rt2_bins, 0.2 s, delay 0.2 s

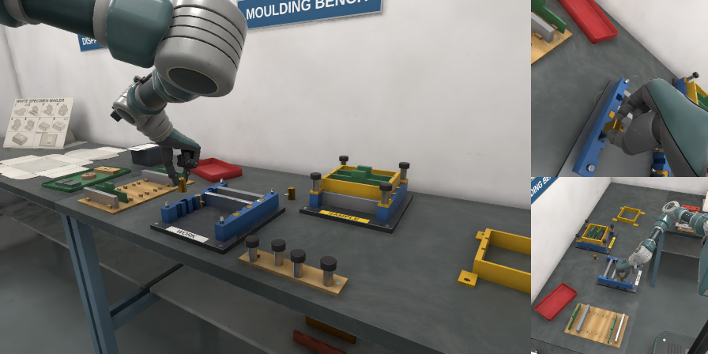R 476 -110 107, 1 1 -100, 100 2 1, 5, tips 15 32 124, 16 59 125, 7 45 63, -10 42 57, -22 42 51. Base. Camera -46 -713 347, 79 53 -30, 54 -84 -3

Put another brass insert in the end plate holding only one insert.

0 128 128 127 128 128 128 255 128 128 128 128 128 128 128 128 128 128 128 128 128 128 128 128 128 128
